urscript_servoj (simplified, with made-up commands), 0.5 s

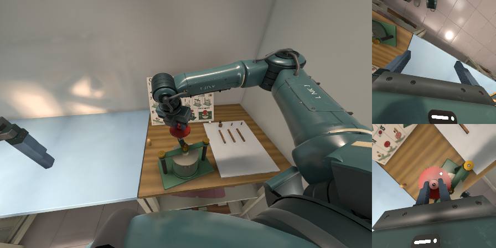R joints 102 35 -101 112 -100 95 124, 455 -166 1075, 25 -28 -93, -75 -66 0, 22. L joints 114 57 -84 122 -64 104 -111, 338 214 1201, 0 0 -100, 0 100 0, 110. Torso joints 474. Base. Camera 106 -35 1410, 69 -31 -66, -42 -91 0
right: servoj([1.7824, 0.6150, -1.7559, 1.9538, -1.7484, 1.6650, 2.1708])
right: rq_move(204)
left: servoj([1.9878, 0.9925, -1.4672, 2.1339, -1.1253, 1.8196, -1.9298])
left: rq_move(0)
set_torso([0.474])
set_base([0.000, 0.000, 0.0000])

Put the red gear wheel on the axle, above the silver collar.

right: servoj([1.7470, 0.6160, -1.7773, 1.9619, -1.7896, 1.6405, 2.1891])
right: rq_move(255)
set_base([0.000, 0.000, 0.0001])
